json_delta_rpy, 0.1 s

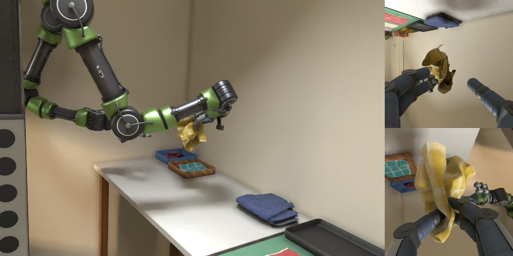R 564 -115 1123, -31 77 -56, -95 -26 17, 0, tips 0 -8 146, 12 4 147, -12 4 147. L 427 53 1055, 77 -62 -15, 63 78 1, 54, tips 0 36 146, 12 -35 147, -12 -35 146. Base. Camera -37 -1337 1376, 42 89 -20, 91 -42 6

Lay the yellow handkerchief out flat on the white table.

{"left": {"position": {"x": 2.2, "y": -2.0, "z": 0.4}, "grip": 0.38, "thumb": {"thumb_x": 0.0, "thumb_y": -5.3, "thumb_z": 0.0}, "index": {"index_x": 0.0, "index_y": 4.4, "index_z": 0.0}, "middle": {"middle_x": 0.0, "middle_y": 4.3, "middle_z": 0.0}}}
